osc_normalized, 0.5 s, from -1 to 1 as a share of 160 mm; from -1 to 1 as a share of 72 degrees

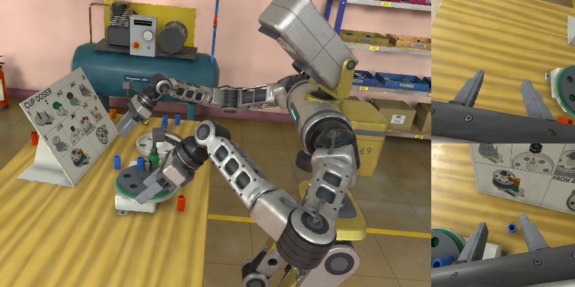R 639 -229 158, 60 23 -77, 36 -93 0, 51. L 479 260 241, 67 -6 -74, -9 -100 0, 60. Base. Camera 363 1054 761, -4 -90 -44, -100 0 9

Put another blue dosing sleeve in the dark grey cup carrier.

[0.037, -0.048, -0.366, 0.002, 0.004, 0.043, 0.07, 0.000, 0.000, 0.000, 0.000, 0.000, 0.000, -0.10, 0.000, 0.000, 0.000]
